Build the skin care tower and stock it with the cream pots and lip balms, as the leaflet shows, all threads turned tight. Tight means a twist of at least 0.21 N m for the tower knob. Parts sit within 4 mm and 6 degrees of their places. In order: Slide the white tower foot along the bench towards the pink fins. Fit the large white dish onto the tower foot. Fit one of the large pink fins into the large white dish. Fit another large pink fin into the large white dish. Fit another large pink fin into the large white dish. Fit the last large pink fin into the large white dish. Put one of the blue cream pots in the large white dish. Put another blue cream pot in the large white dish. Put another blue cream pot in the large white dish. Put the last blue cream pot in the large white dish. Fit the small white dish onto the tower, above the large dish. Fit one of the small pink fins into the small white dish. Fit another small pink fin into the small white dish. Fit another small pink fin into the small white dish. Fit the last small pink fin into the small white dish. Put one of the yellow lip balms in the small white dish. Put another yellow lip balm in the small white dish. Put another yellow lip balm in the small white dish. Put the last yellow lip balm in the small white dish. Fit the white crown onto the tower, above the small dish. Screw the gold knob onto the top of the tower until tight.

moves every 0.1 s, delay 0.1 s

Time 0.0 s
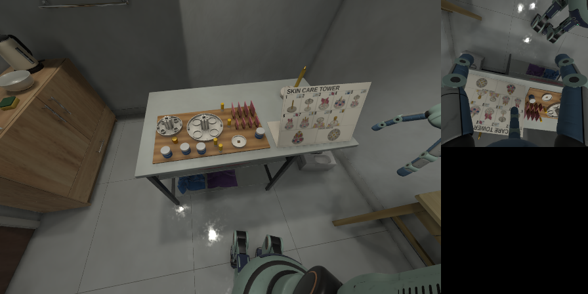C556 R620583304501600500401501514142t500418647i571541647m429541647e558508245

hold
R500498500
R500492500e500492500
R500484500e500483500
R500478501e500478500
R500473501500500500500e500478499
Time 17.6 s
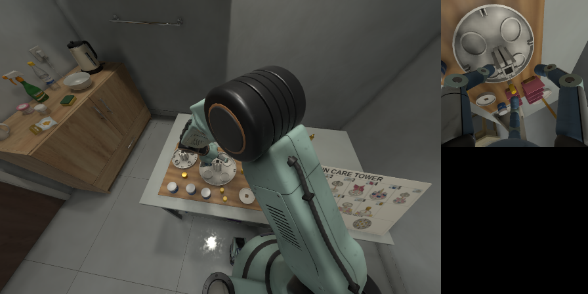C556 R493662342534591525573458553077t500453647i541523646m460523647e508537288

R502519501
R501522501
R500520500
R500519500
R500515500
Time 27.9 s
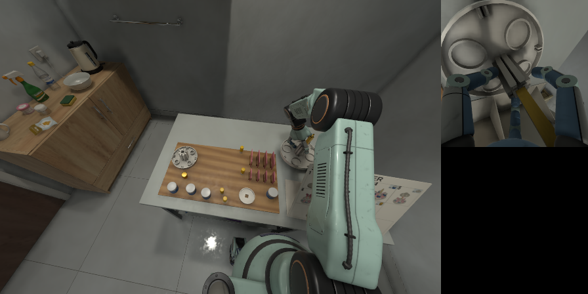C556 R613672366547585478576448463070t500457646i537523647m464523646e568562316

hold
hold
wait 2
R497494501t500512500i490494500m510494500
R494489503
R493487504t500511500i490494500m510494500
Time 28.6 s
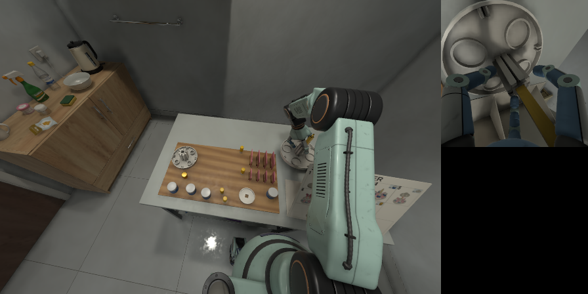C556 R612671367548585478576447463066t500460646i536521647m464521647e568561316

R493488504t500511500i489494500m511494500
R494491502t500511500i489494500m511494500
R495494501t500511500i489494500m511494500
R490495501501499502500t500502500i497498499m503498499
R483495501502498504500t500506498i492495496m508495496
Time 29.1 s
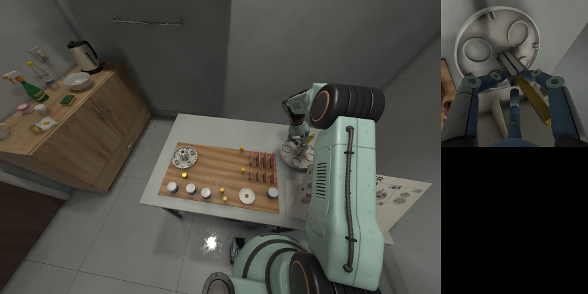C556 R608666368547585478577448463031t500477646i520512647m479512647e566558315

R473494500503496506500t500501500i497498499m503498499
R464494498503495509500t500507498i492495497m508495497
R457494496504494511500t500509496i489493495m511494495
R452495494505493513500t500500501i501501501m499501501
R451498490505492514500t500502500i498499500m502499500
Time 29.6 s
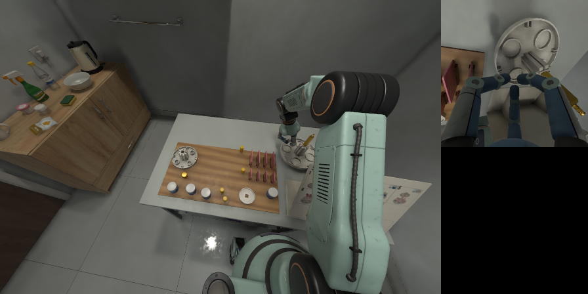C556 R589663367536593488587462467010t500485643i510506642m490506642e560549311

R451501487504491514500t500496502i504503503m496502503
R452504486503492514500t500503499i496497499m504497499
R452506487503493515500t500497502i505503503m495503503
R452509490503493514500
R454511492502494512500
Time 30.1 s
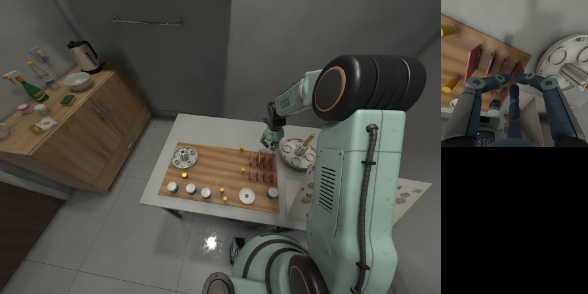C556 R562665361512599498597488479016t500483646i513507645m487508645e554539304

R459513494501495509500m498501501
R467514496501497506500
R477512497500499504500
R486508498
R494504499
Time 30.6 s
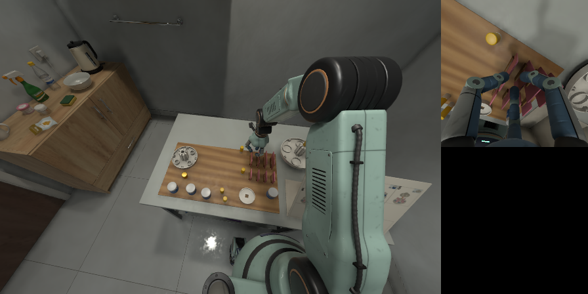C556 R544671358501600500599499485023t500481647i517510647m483510647e548540305

hold
hold
R500500500
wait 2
R500507500
R500514499
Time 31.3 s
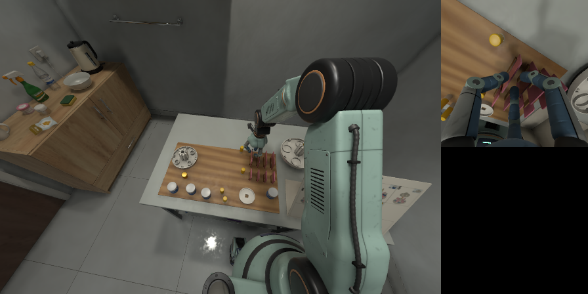C556 R543672358500600500599500485023t500481647i517510647m483510647e547540305

R500515499
R500512500
R500506500
R500502500
hold
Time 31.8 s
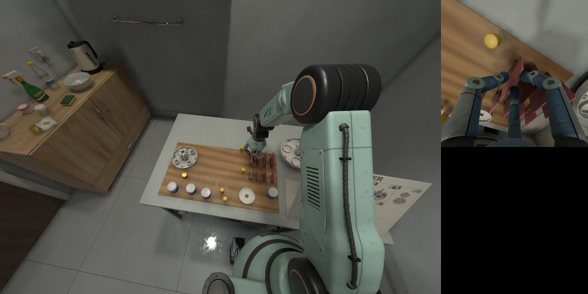C556 R543678358500600500599500485023t500481647i517510647m483510647e547544308

hold
Rt500505500i495497500m505497500
hold
Rt500506500i495497500m505497500
Rt500505500i495497500m505497500
Rt500505500i495497500m505497500
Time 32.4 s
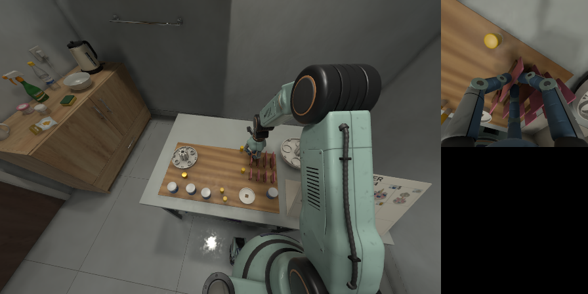C556 R543678358500600500599500485012t500486647i512507647m488507647e547544308

Rt500505500i495497500m505497500
Rt500501499i494497499m506497499
Rt500502499i498498499m503498499
Rt500506497i495496496m505496496
Rt500510495i492494494m508494494
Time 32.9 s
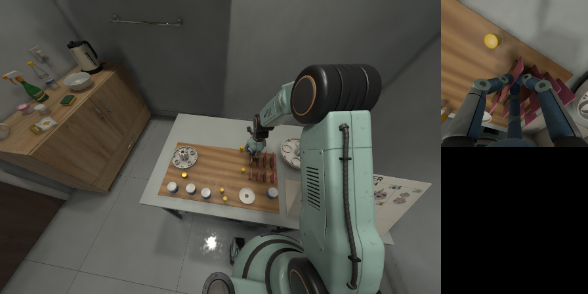C556 R543678358500600500599500485004t500488647i507505647m493505647e547544308

Rt500509496
Ri493495496m507495496
Rt500507497
Ri494494496m506494496
hold
R500495500
R500485500
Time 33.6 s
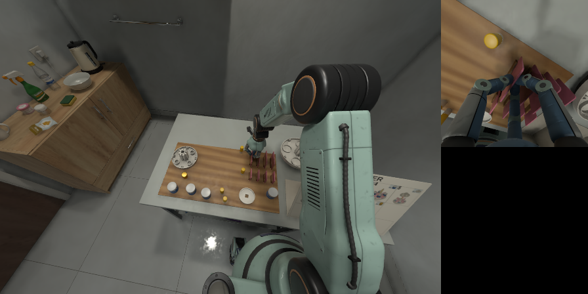C556 R543678358500600500599500485002t500490647i507505646m493505646e547544308

R501475501500499500500
R503469502500498500500
R508465508500496500500
R515462516500492501500
R525463522500489501500
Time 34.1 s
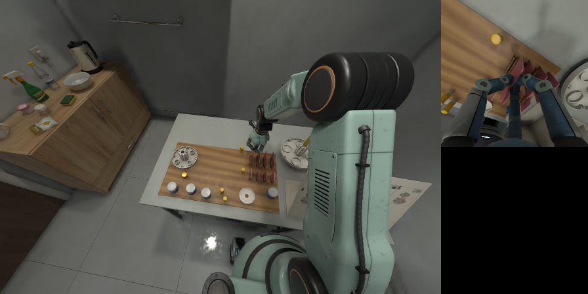C556 R545664359500600501599500489002t500490647i507504646m493505646e548536302

R534467525500489501500
R542473526500490501500
R550480526500491500500t500508496i495493496m505493496
R555488523500491500500
R556494520500490501500
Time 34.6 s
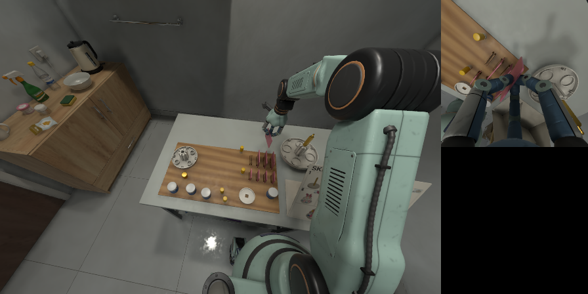C556 R565648373499600500600501508002t500490647i507504646m493504646e558536301

R557499517500490501500
R559504513500490500500
R557508510500490500500
R550509507500492500500
R540507504500494499500
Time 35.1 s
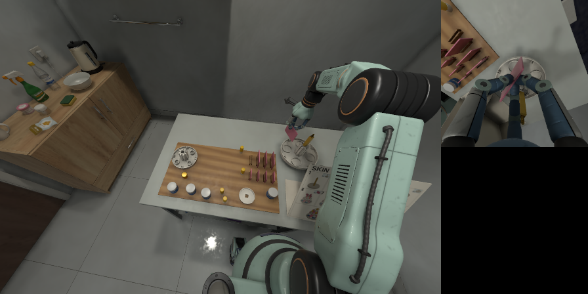C556 R596648381497600499596503526001t500490647i507504646m493504646e573548307

R526505502501497499500
R515503501
R506501500500499500500
hold
hold
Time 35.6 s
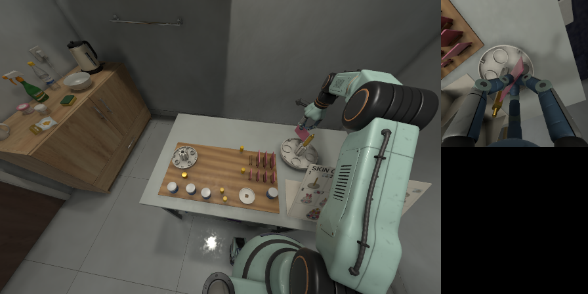C556 R609650382497600499595503532001t500490647i507504646m493504646e580554309

hold
hold
R500502501i496494497m504493497
R501504501499500501500
R501507500
R501508500i492495495m508495495
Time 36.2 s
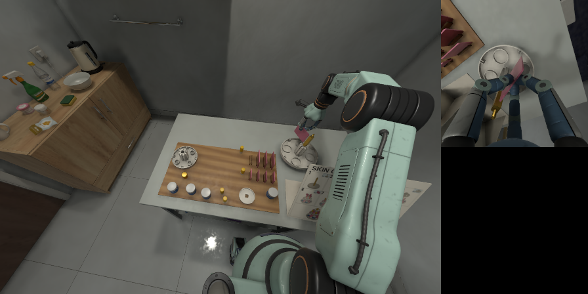C556 R609652382496600498594504533002t500490647i507504646m493504647e581555309

R500512500
R500518500
R500523499
R500525499
R500526499
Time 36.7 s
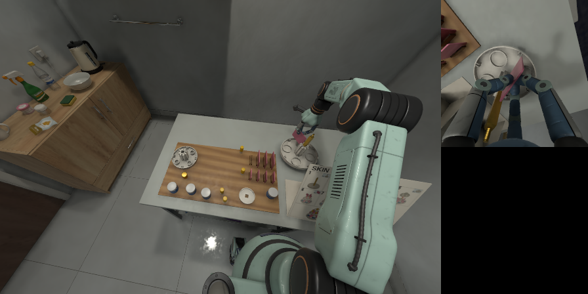C556 R609661382496600498594505533001t500490647i506505646m494505646e582559311

R500524500
R500519500
R501514500500500500500
R500512499
R500510499
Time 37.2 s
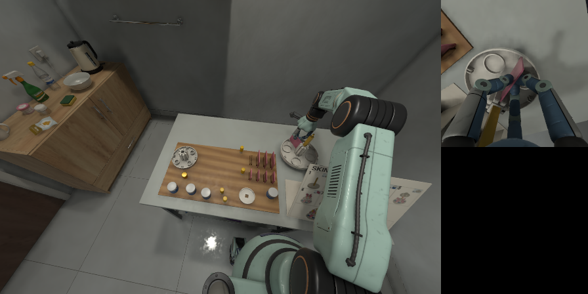C556 R609672382496600498594505533001t500490647i506505646m494505646e583566314

R500505500
hold
hold
R500501500
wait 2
Rt500506497i494495496m506496496
Rt500502498i499498498m501498498
Rt500497500i504502500m495502500
Rt500495500i506503500m494503500
Ri507503501m493503501
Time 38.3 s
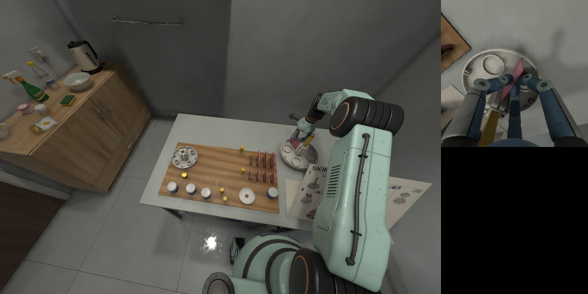C556 R609674382496600498594505533005t500488646i508506646m492506646e583567314

Ri505502501m496502501
Ri502501501
hold
hold
hold
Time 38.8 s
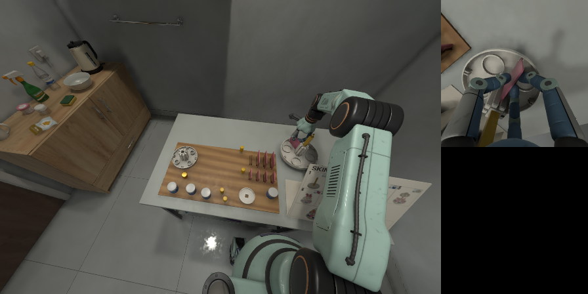C556 R609674382496600498594505533015t500485647i514508647m487508647e583567314

hold
R500492500
R499485500
R496481499500501500500
R491481499500503500500
R481480498500505500500
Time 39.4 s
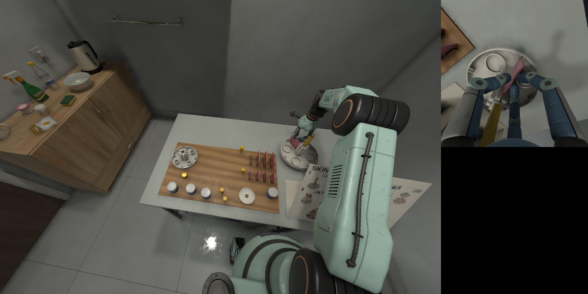C556 R609668382496600498595505532015t500485647i513508647m487508647e582563313

R471482496500508499500
R459486489500511499500
R450492482500513499500
R446499476500514499500
R445505472500514499500
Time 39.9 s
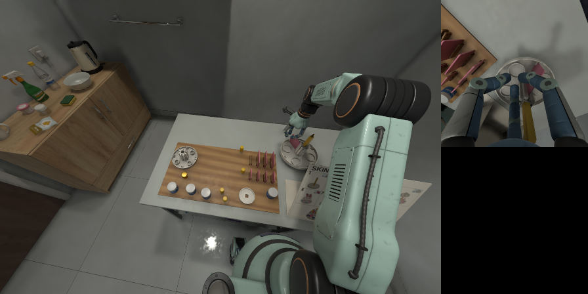C556 R591660377497600500599503516015t500485647i513508647m487508647e572549308

R446510470500514499500
R447514471500514499500
R451517474500512499500
R459519478499509499500
R472516484499505500500
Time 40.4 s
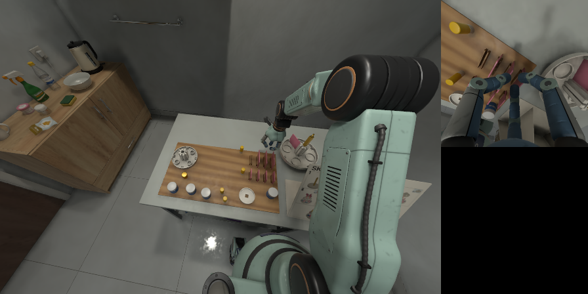C556 R562666362500600501600500490015t500485647i513508647m487508647e557539304

R483512489
R493506494
hold
R500501500500500500500
hold
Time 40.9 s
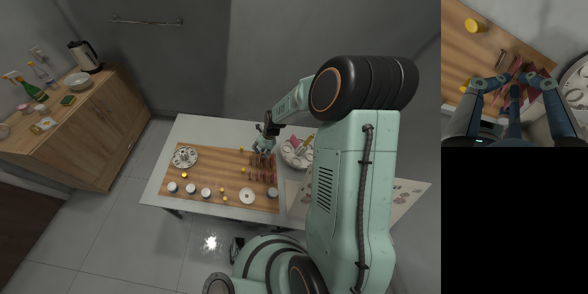C556 R553671356500600500599500486015t500485647i513508647m487508647e552539304

hold
hold
R500507500t500496500i504502500m496502500
R500514500
R500515500
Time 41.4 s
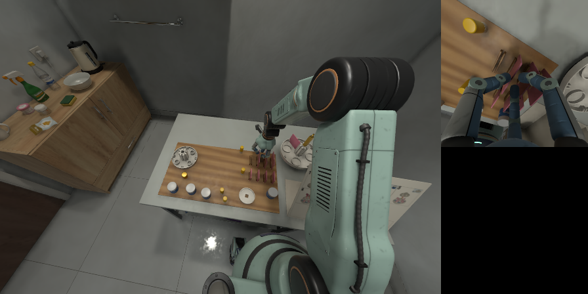C556 R553674356500600500599500486018t500483647i515509647m485509647e552540305

R500512500
R500507500
R500502500
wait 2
Rt500505500i495497500m505497500
hold
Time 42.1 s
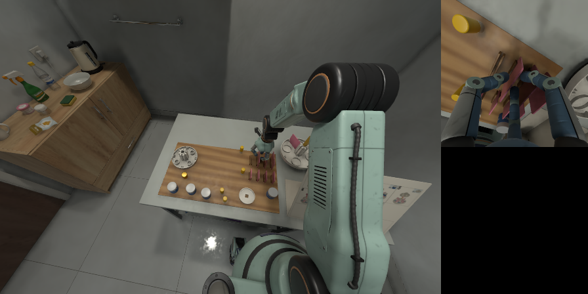C556 R553678356500600500599500486023t500481647i517510647m483510647e552543308

Rt500505500i495497500m505497500
Rt500505500i494497500m505497500
Rt500505500i494497500m505497500
Rt500505500i494497499m505497499
Rt500501500i494496499m505497499
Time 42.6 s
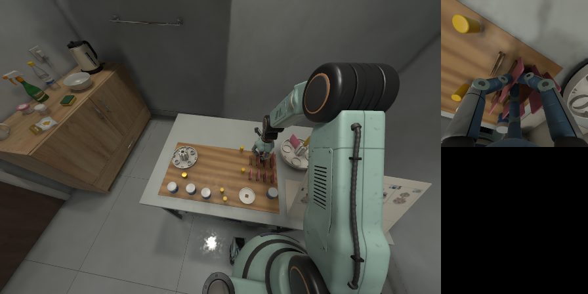C556 R553678356500600500599500486008t500488647i510506648m490506647e552543308

Ri499499499m506496499
Rt500502499i498498499m502498499
Rt500507497i495496496m504497497
Rt500510495i490494494m507495494
Rt500509496m507495495
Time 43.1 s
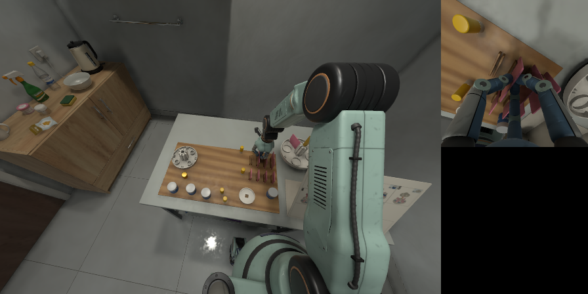C556 R553678356500600500599500486003t500489647i507505647m493505647e552543308

Ri492494495
hold
hold
R500490500
R500479500
R502470501500501500500
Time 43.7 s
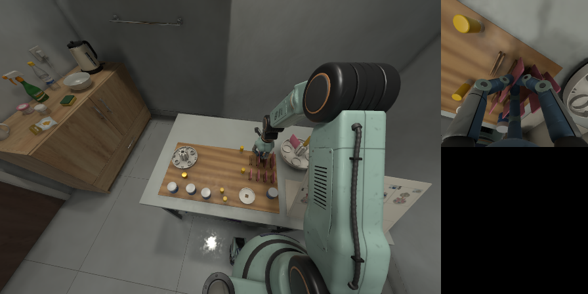C556 R553677356500600501599500486001t500490647i506505646m493505646e552542307

R505465502500502500500
R513459507500505500500i493493495
R522455512499509501500
R532458517499514501500
R539465520500518500500i492494495m507495495
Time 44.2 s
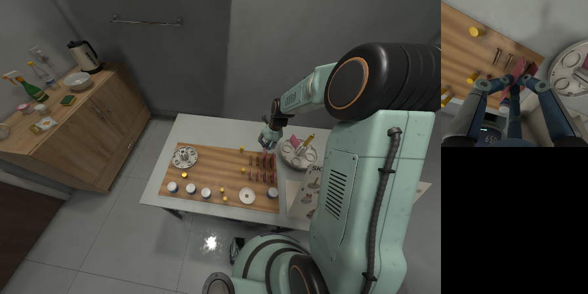C556 R559656359500600501597500478001t500490647i506505646m493505646e555532298

R545471522500523500500
R549476523500527501500
R552481523500529501500
R553485523501529500500
R554491522501528500500
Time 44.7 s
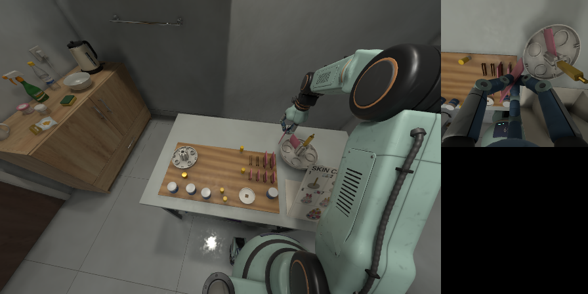C556 R583641371499600501578502437001t500490647i506505646m493505646e566534298

R556496519501526500500
R556505515501522500500
R555512510501518499500
R550517502500513499500
R542519494500509500500
